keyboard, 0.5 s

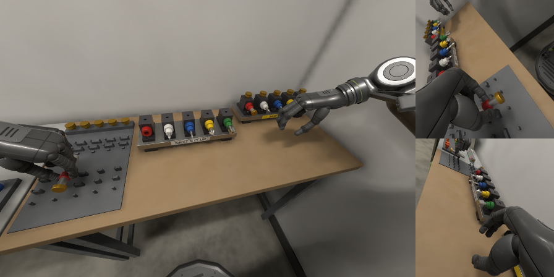R 273 266 317, -27 96 -7, -94 -25 22, 40, tips 15 19 125, 23 74 125, 6 75 125, -10 40 66, -21 39 60. L -297 296 153, -1 100 0, -97 -1 -25, 4, tips 15 -33 124, 15 -61 125, 7 -44 64, -10 -42 56, -22 -41 51. Base. Head -15 31. Camera 363, 5 72 69, 100 -7 0

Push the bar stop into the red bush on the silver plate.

R> d1 L> d96 r6 w41 i1 x4
